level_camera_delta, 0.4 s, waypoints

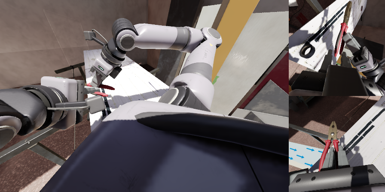R -186 185 329, -64 76 11, 16 0 99, 13. L -156 177 234, 7 50 87, 14 -86 48, 29. Camera 1312, 0 60 80, 100 0 0

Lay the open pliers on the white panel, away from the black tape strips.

R500499500500501501487 L506518531500501501500
